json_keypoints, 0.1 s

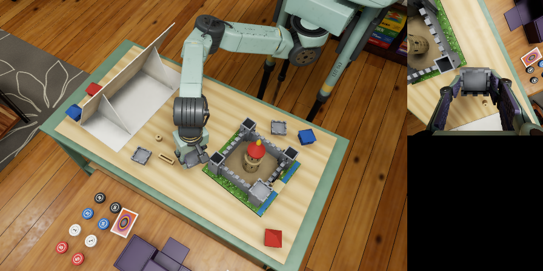R 788 -52 157, 1 0 -100, 91 -40 1, 53. Base. Camera 1064 208 985, -38 -29 -88, -61 79 0
{"arm": {"points": [786.5, -51.6, 277.0, 754.3, -37.4, 156.6, 820.9, -66.9, 157.3]}, "base": [0.0, 0.0, 0.000]}

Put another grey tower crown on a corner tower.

{"arm": {"points": [762.9, -30.8, 301.0, 732.5, -23.1, 181.1, 792.5, -39.1, 180.9]}, "base": [0.1, 0.0, 0.000]}
